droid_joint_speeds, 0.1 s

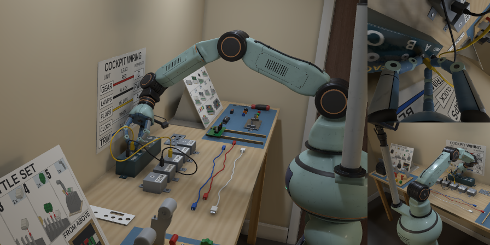R joints 5 60 64 52 69 -124, 638 124 94, 0 73 -69, -2 68 73, 18, tips 0 -24 147, 13 6 145, -12 5 145. Torso joints 319. Base. Camera 95 1558 636, 24 -93 -29, -96 -27 7

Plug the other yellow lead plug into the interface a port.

[-0.17, -0.20, 0.06, -0.57, -0.30, 0.48, 0.98, 0.000, 0.000, 0.000, 0.000, 0.000, 0.000, 0.000, 0.000, 0.000, 0.000, 0.000, 0.000, 0.00]
